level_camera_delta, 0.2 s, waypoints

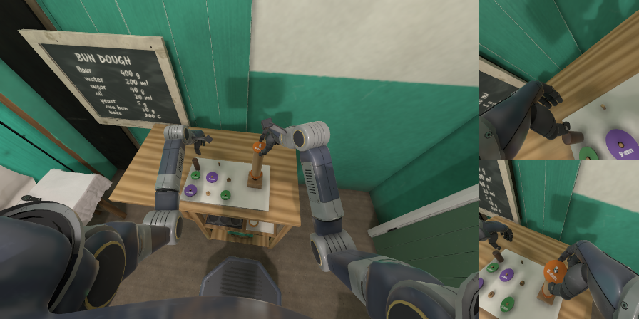R 81 492 416, -43 90 3, 7 1 100, 30, tips 15 16 124, 16 76 126, 6 45 63, -10 43 56, -22 42 51. L -187 642 532, 0 100 0, -14 0 -99, 44, tips 15 -17 124, 21 -76 126, 4 -76 125, -12 -77 122, -28 -79 109. Base. Head 8 54. Camera 781, 0 81 59, 100 0 0

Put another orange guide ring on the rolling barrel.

R500500500500499500501t500498500i500501500m500500500r500500500l501500501 L484487482500505500500t500500500i500501500m500500500r500500500l500500500 B500500500
